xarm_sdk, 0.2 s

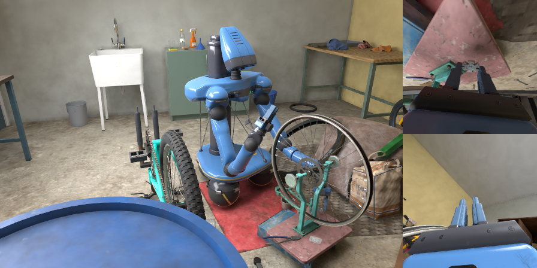R 502 -216 797, 20 52 83, 10 -85 51, 16. L 702 32 170, 29 -39 -87, 82 57 1, 38. Base. Camera 1401 -1461 1270, -71 59 -38, 65 76 -2
right.set_servo_cartesian([501.6, -215.6, 796.6, 31.8, -13.1, 178.9])
right.set_gripper_position(146)
left.set_servo_cartesian([701.7, 32.4, 169.5, 179.2, 29.3, 124.5])
left.set_gripper_position(347)
base.move(0.0, 0.0, 0.0)

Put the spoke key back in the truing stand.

right.set_servo_cartesian([501.4, -215.6, 796.7, 31.9, -13.1, 178.9])
left.set_servo_cartesian([690.0, 26.5, 155.0, 179.9, 27.8, 122.7])
left.set_gripper_position(229)
